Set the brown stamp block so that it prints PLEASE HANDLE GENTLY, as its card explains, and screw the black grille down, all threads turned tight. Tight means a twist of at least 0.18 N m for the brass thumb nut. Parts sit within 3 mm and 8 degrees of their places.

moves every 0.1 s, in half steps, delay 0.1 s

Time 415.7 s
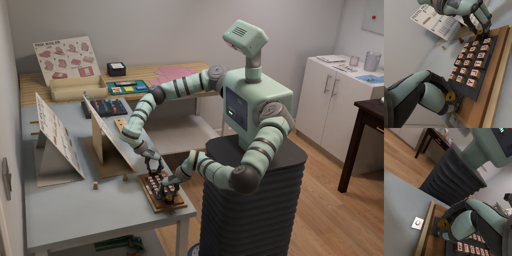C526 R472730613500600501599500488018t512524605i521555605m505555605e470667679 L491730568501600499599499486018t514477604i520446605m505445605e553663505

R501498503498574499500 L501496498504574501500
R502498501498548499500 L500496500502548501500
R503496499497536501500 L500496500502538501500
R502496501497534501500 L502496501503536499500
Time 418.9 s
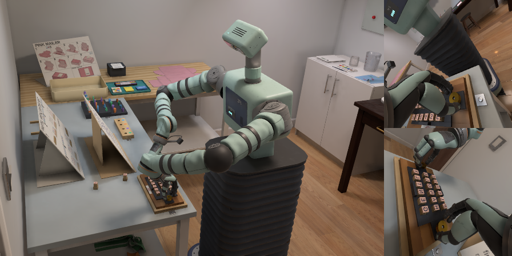C526 R472729613500600502450501413030t512518605i520560605m505560605e478675706 L491728568500600499448499415029t514481604i520439606m506440606e533654516

R499496502499398497500 L503498499502398501500
R496494500499406497500 L503498499502404501500
R498494499499416497500 L503496499501414503500
R500494500497422497500 L502498501499424502500e486424507
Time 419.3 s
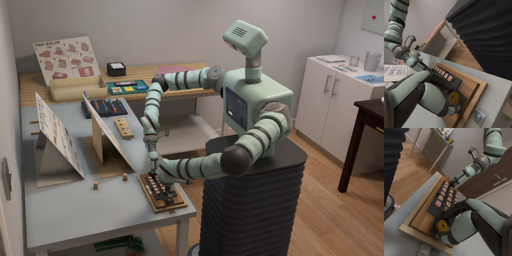C526 R472728614499600502523502403030t512517605i520560605m505560605e472662704 L491728567501600499522499402030t513482604i520439606m506439606e544648507

R502496501498436499500 L503496503502438501500e475432518
R502498501500450500500 L506494507503452499500
R502496501501456498500 L506496507502456501500
R503496499500456500500 L503498499499456502500
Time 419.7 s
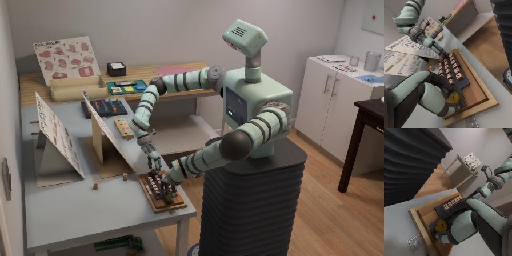C526 R472728614500600500566500425030t512517605i520560605m505560605e471664697 L491728568501600500564499424030t513482604i520439606m506439606e543638507

R503498499502450501500 L501498496499448502500
R502498501502428501500 L502498501500426500500
R502498501500408500500 L500498500499406502500e510576506
R502498501500400500500 L498496499499398502500
